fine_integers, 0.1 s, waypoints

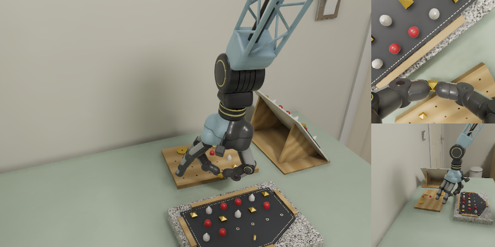R 721 -188 79, 8 5 -100, 82 57 9, 6, tips 0 -16 158, 30 95 176, 0 13 160, -30 99 174. Camera 204 274 640, 71 -49 -52, -57 -82 0
72143,-18834,7869,14272,27380,1236,634,0,-1648,15808,3034,9532,17610,0,1316,16033,-3034,9947,17445

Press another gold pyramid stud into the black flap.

65171,-15842,7836,19814,23410,1200,0,0,-1115,15490,3034,9500,17617,0,420,15535,-3034,9550,17628
